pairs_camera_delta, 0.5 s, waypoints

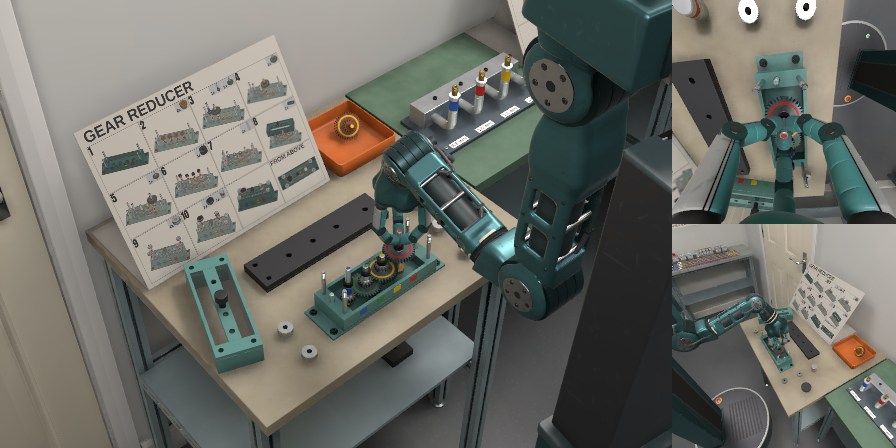R 107 18 1595, 1 71 70, 7 70 -71, 4, tips 0 -10 151, 9 5 152, -9 5 152. Base. Camera 1243, -1 -71 -71

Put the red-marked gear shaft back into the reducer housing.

position x=+1 y=+3 z=+3 rotation rx=+0.0 ry=+0.0 rz=+0.1 grip=-4 thumb thumb_x=+0 thumb_y=+13 thumb_z=-7 index index_x=-16 index_y=-10 index_z=-11 middle middle_x=+16 middle_y=-10 middle_z=-11 | base forward=+0 left=+0 turn_left=+0.0
